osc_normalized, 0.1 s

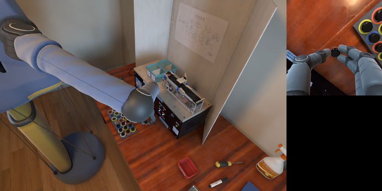R 560 -491 56, 1 0 -100, -61 79 0, 18, tips 0 -20 176, 15 20 178, -15 21 177. Base. Camera 91 -1060 1077, 43 56 -71, 80 -60 1

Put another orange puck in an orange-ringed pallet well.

[-0.090, 0.097, 0.027, 0.000, 0.000, 0.000, 0.96, 0.000, 0.000, 0.000, 0.000, 0.000, 0.000, 0.000, 0.000, 0.000, 0.000, 0.000, 0.000]
